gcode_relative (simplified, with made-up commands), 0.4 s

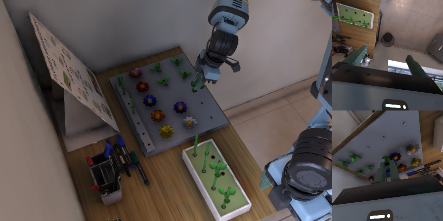R 365 -373 134, 33 -11 -94, 31 95 0, 13. L 500 208 466, 0 0 -100, 0 100 0, 110. Base. Camera 812 362 1178, -24 -53 -81, -91 41 -1

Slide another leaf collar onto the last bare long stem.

T1 G91 G1 X29.1 Y75.1 Z43.7 A0.0 B0.0 C5.4 S0.1
